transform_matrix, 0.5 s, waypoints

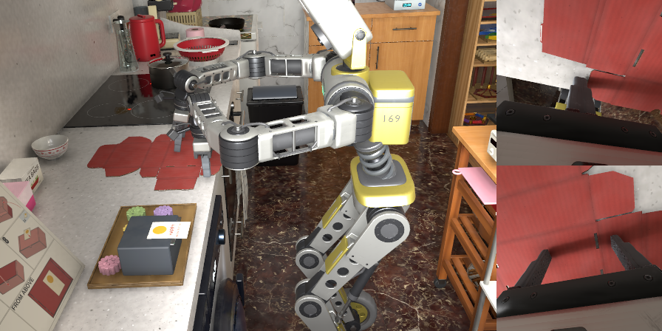R 573 -106 17, 22 1 -98, 8 -100 1, 99. L 442 115 19, 0 0 -100, 8 -100 0, 0. Base. Camera 173 1309 684, 11 -88 -47, -99 -10 -5
right matrix: 0.973 0.080 0.217 0.573 0.081 -0.997 0.006 -0.106 0.217 0.011 -0.976 0.017; gripper: 0.099
left matrix: 0.997 0.077 0.001 0.442 0.077 -0.997 0.004 0.115 0.002 -0.004 -1.000 0.019; gripper: 0.000
base: 0.000 0.000 0.000

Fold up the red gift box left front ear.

right matrix: 0.975 0.079 0.209 0.573 0.083 -0.997 -0.009 -0.106 0.207 0.026 -0.978 -0.003; gripper: 0.100
left matrix: 0.997 0.078 -0.001 0.444 0.078 -0.997 0.002 0.106 0.000 -0.002 -1.000 0.011
base: 0.000 0.000 0.001
